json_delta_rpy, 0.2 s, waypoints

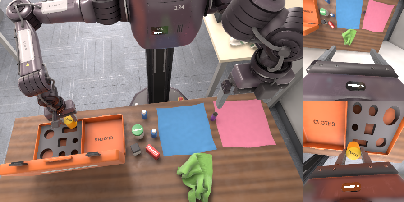R 342 -467 117, 0 0 -100, 21 -98 0, 43. L 537 117 493, 0 0 -100, 0 100 0, 110. Base. Camera 770 -135 939, -50 5 -86, 12 99 -2

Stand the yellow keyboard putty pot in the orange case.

{"right": {"position": {"x": 6.1, "y": -42.9, "z": 0.2}, "rotation": {"roll": 0.0, "pitch": -0.2, "yaw": -4.4}, "grip": 0.37}, "left": {"position": {"x": 0.3, "y": 0.1, "z": -0.2}, "rotation": {"roll": -0.1, "pitch": -0.1, "yaw": 0.0}}}
